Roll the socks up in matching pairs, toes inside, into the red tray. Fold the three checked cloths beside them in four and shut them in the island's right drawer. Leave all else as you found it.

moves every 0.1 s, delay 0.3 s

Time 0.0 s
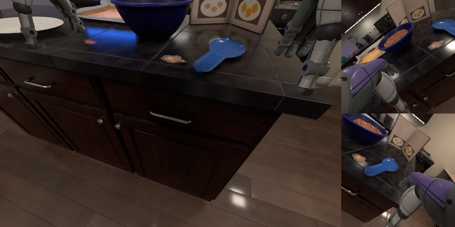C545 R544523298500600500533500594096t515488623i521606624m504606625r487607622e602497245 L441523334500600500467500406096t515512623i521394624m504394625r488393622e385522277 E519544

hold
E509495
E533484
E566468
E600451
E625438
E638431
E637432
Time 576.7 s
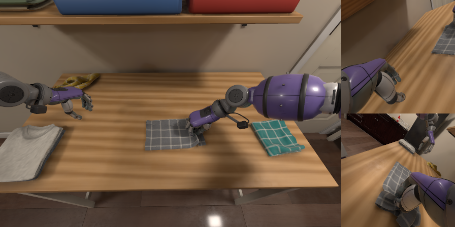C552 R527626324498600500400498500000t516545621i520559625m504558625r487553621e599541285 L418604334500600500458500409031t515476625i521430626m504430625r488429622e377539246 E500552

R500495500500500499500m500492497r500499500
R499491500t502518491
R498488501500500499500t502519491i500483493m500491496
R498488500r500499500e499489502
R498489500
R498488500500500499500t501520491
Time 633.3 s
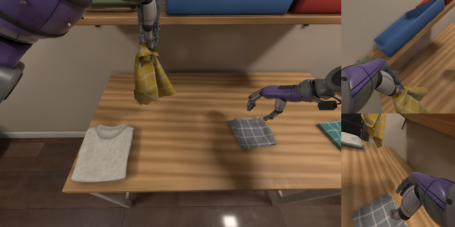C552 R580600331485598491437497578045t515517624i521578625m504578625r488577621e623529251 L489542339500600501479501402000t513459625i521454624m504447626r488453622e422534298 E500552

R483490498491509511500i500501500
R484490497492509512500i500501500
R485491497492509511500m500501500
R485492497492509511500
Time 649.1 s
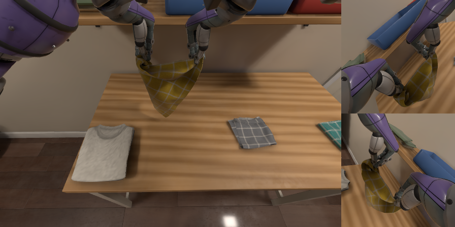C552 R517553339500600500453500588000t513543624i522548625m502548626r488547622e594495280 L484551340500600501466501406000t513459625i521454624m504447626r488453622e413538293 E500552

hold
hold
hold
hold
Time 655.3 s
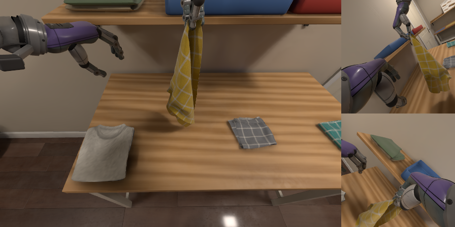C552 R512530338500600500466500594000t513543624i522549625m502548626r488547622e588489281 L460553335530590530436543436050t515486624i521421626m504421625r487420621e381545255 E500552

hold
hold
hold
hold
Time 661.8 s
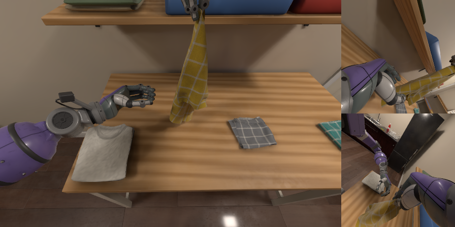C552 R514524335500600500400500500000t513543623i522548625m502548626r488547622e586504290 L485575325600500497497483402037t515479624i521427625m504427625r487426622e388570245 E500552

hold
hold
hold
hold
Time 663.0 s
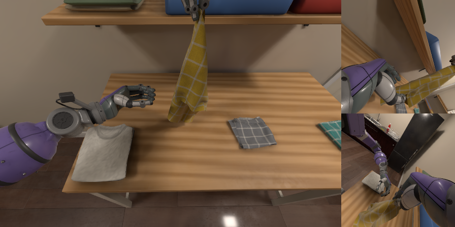C552 R514524335500600500400500500000t513543623i522548625m502548626r488547622e586504290 L485575325600500497497483402037t515479624i521427625m504427625r487426622e388570245 E500552

hold
hold
hold
hold
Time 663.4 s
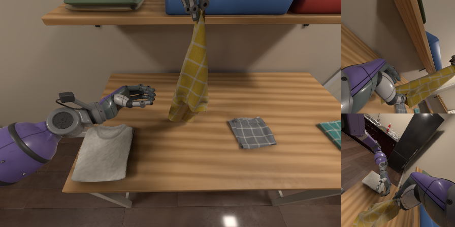C552 R514524335500600500400500500000t513543623i522548625m502548626r488547622e586504290 L485575325600500497497483402037t515479624i521427625m504427625r487426622e388570245 E500552

hold
hold
hold
hold
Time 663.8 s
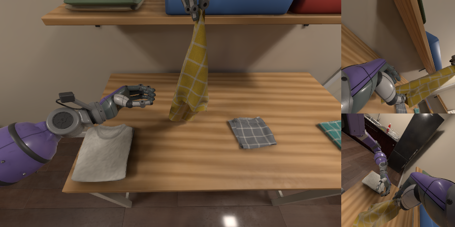C552 R514524335500600500400500500000t513543623i522548625m502548626r488547622e586504290 L485575325600500497497483402037t515479624i521427625m504427625r487426622e388570245 E500552

hold
hold
hold
hold
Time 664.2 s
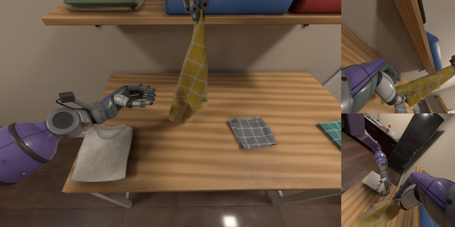C552 R514524335500600500400500500000t513543623i522548625m502548626r488547622e586504290 L485575325600500497497483402037t515479624i521427625m504427625r487426622e388570245 E500552

hold
hold
hold
hold
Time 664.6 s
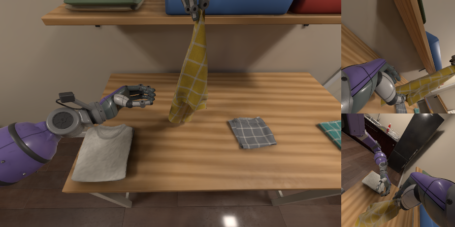C552 R514524335500600500400500500000t513543623i522548625m502548626r488547622e586504290 L485575325600500497497483402037t515479624i521427625m504427625r487426622e388570245 E500552

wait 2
L509503496
L518507492
L522509491
L521509492
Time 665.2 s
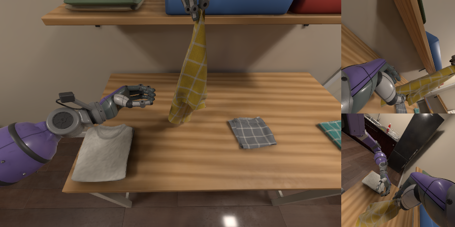C552 R514524335500600500400500500000t513543623i522548625m502548626r488547622e586504290 L485575325600500497497483402037t515479624i521427625m504427625r487426622e388570246 E500552

L519507493e499482524
L517504496e501484523
L515502498e504489520
L514501499e505492517
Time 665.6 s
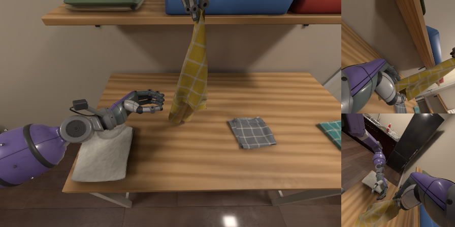C552 R514524335500600500400500500000t513543623i522548625m502548626r488547622e586504290 L494579321600500497497483402037t515479624i521427625m504427625r487426622e388565254 E500552

L512500500e505494514
L510499500e504496511
L509499500
L508499499
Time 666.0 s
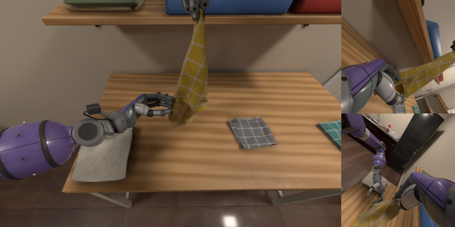C552 R514524335500600500400500500000t513543623i522548625m502548626r488547622e586504290 L500580320600500497497483402037t515479624i521427625m504427625r487426622e390561261 E500552

L507497499
L507496499
L506495499
L505496499
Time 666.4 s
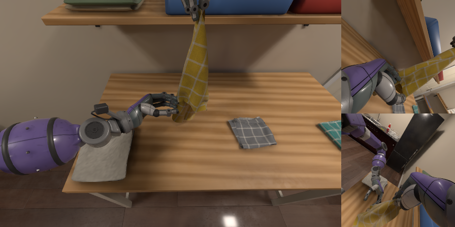C552 R514524335500600500400500500000t513543623i522548625m502548626r488547622e586504290 L504579320600500497497483402037t515479624i521427625m504427625r487426622e392560264 E500552

L504497499
hold
L500500500
hold
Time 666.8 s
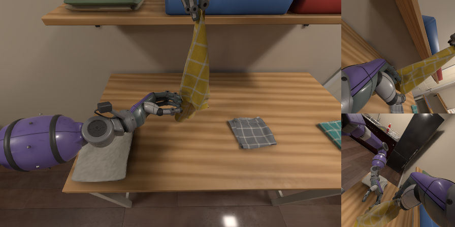C552 R514524335500600500400500500000t513543623i522548625m502548626r488547622e586504290 L506577320600500497497483402037t515479624i521427625m504427625r487426622e393559267 E500552

hold
hold
hold
hold
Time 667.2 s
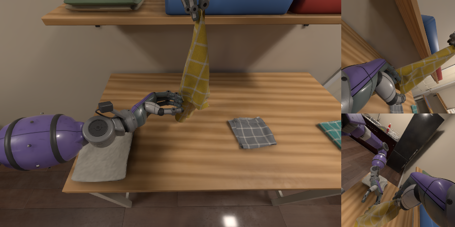C552 R514524335500600500400500500000t513543623i522548625m502548626r488547622e586504290 L506577320600500497497483402037t515479624i521427625m504427625r487426622e393559267 E500552

hold
hold
hold
hold
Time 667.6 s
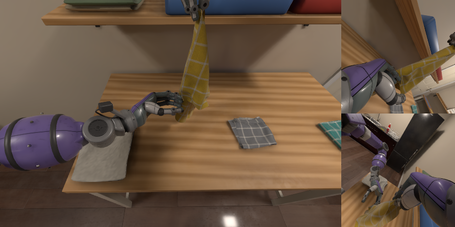C552 R514524335500600500400500500000t513543623i522548625m502548626r488547622e586504290 L506577320600500497497483402037t515479624i521427625m504427625r487426622e393559267 E500552

hold
L502498500494497501500
L503497500488495502500
L503496500485494503500
L503497500485495504500e504469519
L503497500485495504500e507464521
L504497500485495503500e513453526
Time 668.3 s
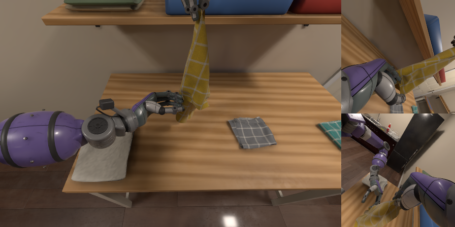C552 R514524335500600500400500500000t513543623i522548625m502548626r488547622e586504290 L507576320600501501501472404037t515479624i521427625m504427625r487426622e393551272 E500552

L504496500485494503500e522435531
R501500500 L504496500485494504500e533422531
Re501499499 L503495501485494504500e545415526
L502496503486494503500e551419517
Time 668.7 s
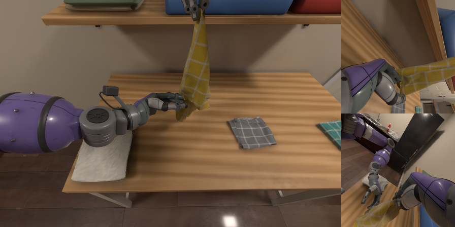C552 R514524335500600500400500500000t513543623i522548625m502548626r488547622e586504290 L509575320599506508510452413037t515479624i521427625m504427625r487426622e398532282 E500552

L501498504487495502500e544439508
L501499502492498501500e525468502
hold
L500502499499500501500
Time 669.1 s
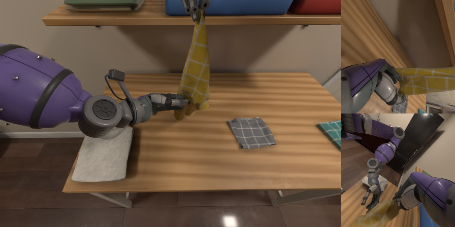C552 R514524335500600500400500500000t513543623i522548625m502548626r488547622e586504290 L509574321598513515519436425037t515479624i521427625m504427625r487426622e416502289 E500552

L501501500
hold
hold
hold
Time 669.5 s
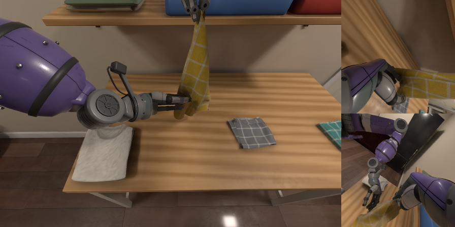C552 R514525335500600500400500500000t513543623i522548625m502548626r488547622e586504290 L509575322598514515521433429037t515479624i521427625m504427625r487426622e419499290 E500552

hold
hold
hold
hold
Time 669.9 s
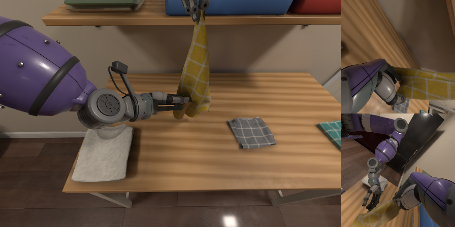C552 R514525335500600500400500500000t513543623i522548625m502548626r488547622e586504290 L509574322598515515521433429037t515479624i521427625m504427625r487426622e419499290 E500552

hold
hold
hold
hold
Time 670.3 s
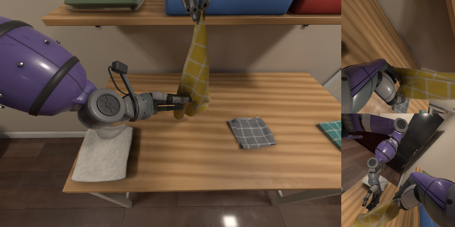C552 R514525335500600500400500500000t513543623i522548625m502548626r488547622e586504290 L509574322598515515521433429037t515479624i521427625m504427625r487426622e419499290 E500552

hold
hold
hold
hold
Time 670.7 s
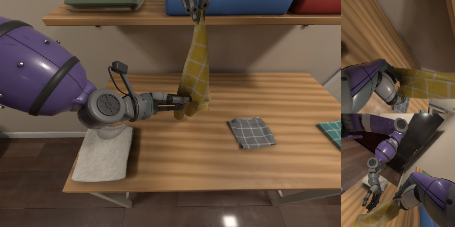C552 R514525335500600500400500500000t513543623i522548625m502548626r488547622e586504290 L509574322598515515521433429037t515479624i521427625m504427625r487426622e419499290 E500552

hold
hold
hold
L499500500t500499500
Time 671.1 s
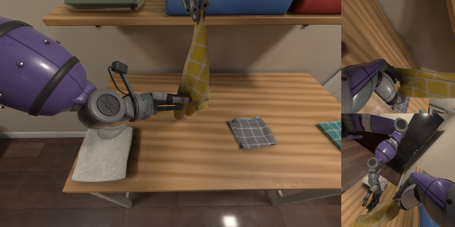C552 R514525335500600500400500500000t513543623i522548625m502548626r488547622e586504290 L509574322598515515521433429037t515479624i521427625m504427625r487426622e419499290 E500552

L494501500501501499500i500501500r500505500
L489502500502503498500t501492499i500504500m500502500r500506500e476516493
R499500500500501500500 L486503500503503497500t500498500i500502500r500501500
R499500500 L485503501504503497500t500496500i500502500r500503500
R500500500500501500500 L486504501503503498500t500502500m500502500r500499500
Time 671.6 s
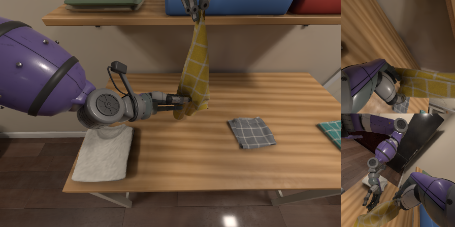C552 R514525335500600500400500500000t513543623i522548625m502548626r488547622e586504290 L508575322598514514520433428036t515478624i521428625m504427625r487429622e414502289 E500552

R501500500500501500500 L486504501503503498500
R500500500500502500500 L486503500503503498500t500502500
R500500500500502500500 L485503500503503498500
R500500500500507500500 L484502503503503497500e474522482
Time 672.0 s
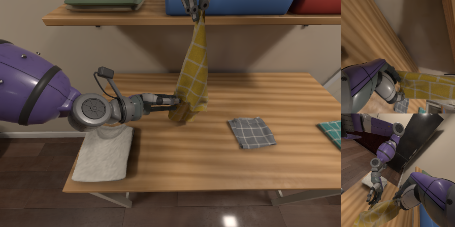C552 R514525335500600500400500502000t513543623i522548625m502548626r488547622e586504290 L502576322599510510514436425030t515475624i521430625m504429625r487431622e404509284 E500552

R500500501500512500500e507495494 L484501506504503497500e473528480
R500499500500515500500 L483501507504503498500e476527478
R500498500500516500500 L483499508503503498500
R500501501499516500500 L483501507503503497500
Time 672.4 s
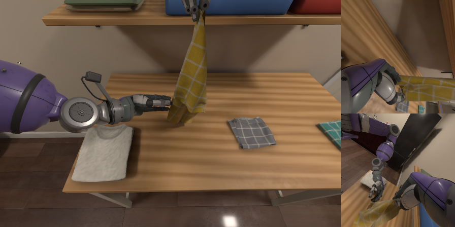C552 R514524335500600500400500509000t513543623i522548625m502548626r488547622e588503288 L496576322600506507509439421031t515476624i521431625m504430625r487430622e394517277 E500552

R500500501500515500500 L485501507503503497500
R500500501500512500500 L487501506502502498500
R500500500500509500500 L490500504502501499500
R501500500500508500500 L494500503502502499500
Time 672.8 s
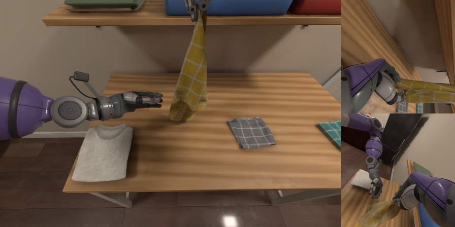C552 R514525335500600500405500532000t513543623i522549625m502548626r488547622e591501286 L489577325600502502503443418031t515476624i521431625m504430625r487430622e386530268 E500552

R501500500501509500500 L492501505502501499500
R500500500500512500500 L492501507
R500500500500516500500 L497499509
R500500501500518500500 L501500509
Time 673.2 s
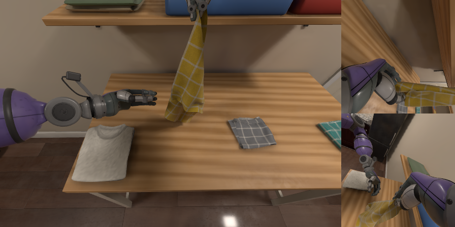C552 R514525336500600500411500545000t513543623i522549625m502548626r488547622e592499284 L485577327600501499500445417031t515476624i521431625m504430625r487430622e383542260 E500552

R500500501500518500500e500487492 L501501510
R500499501500517500500 L500501509
R499499501500517500500 L500500510
R500500501500518500500 L500501510
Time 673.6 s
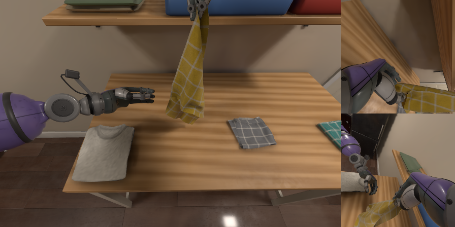C552 R514525336500600500423500564000t513543623i522549625m502548626r488547622e593496281 L484577331600500500500446416031t515476624i521431625m504430625r487430622e384546260 E500552

R500501500500518500500 L500502510
R500500500501518500500 L500501510
R500499500500516500500e495497502 L500501508
R500499501500510500500 L500500505
